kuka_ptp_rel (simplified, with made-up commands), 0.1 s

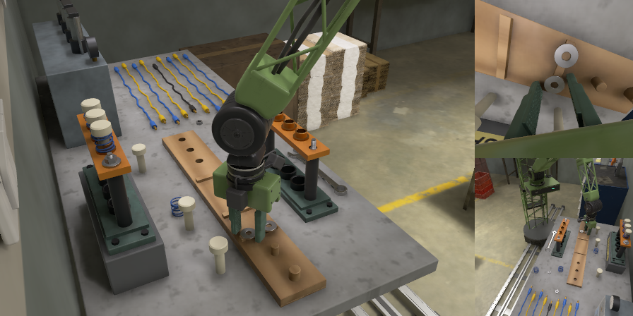R joints -6 50 100 0 31 -75, 887 82 27, 0 0 -100, -99 16 0, 40. Torso joints 688. Base. Camera 660 679 600, 32 -79 -53, -94 -35 -4

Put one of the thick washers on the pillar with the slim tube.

GRIP(20.6)
